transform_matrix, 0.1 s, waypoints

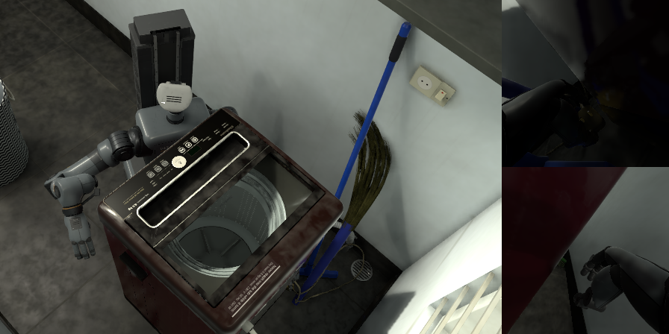R 454 -430 598, 29 1 -96, 96 -6 29, 37, tips 17 20 124, 26 73 124, 6 73 124, -15 74 121. L 697 350 69, 57 -1 -82, -82 1 -57, 32, tips 16 -12 123, 26 -76 125, 6 -45 63, -14 -42 57. Base. Camera 1129 -343 2262, -42 29 -86, 36 92 14
right matrix: 0.052 0.956 0.288 0.454 0.998 -0.058 0.014 -0.430 0.030 0.287 -0.958 0.598; gripper: 0.037; thumb: 0.017 0.020 0.124; index: 0.026 0.073 0.124; middle: 0.006 0.073 0.124; ring: -0.015 0.074 0.121
left matrix: -0.011 -0.819 0.574 0.697 -1.000 0.005 -0.011 0.350 0.006 -0.574 -0.819 0.069; gripper: 0.032; thumb: 0.016 -0.012 0.123; index: 0.026 -0.076 0.125; middle: 0.006 -0.045 0.063; ring: -0.014 -0.042 0.057
base: 0.000 0.000 0.000

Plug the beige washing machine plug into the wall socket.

right matrix: 0.052 0.957 0.285 0.454 0.998 -0.058 0.012 -0.430 0.028 0.284 -0.958 0.598; index: 0.026 0.073 0.125; middle: 0.006 0.074 0.124
left matrix: -0.001 -0.819 0.574 0.691 -1.000 0.004 0.003 0.353 -0.005 -0.574 -0.819 0.091; gripper: 0.017; thumb: 0.019 -0.033 0.121; index: 0.024 -0.055 0.120; ring: -0.013 -0.042 0.056
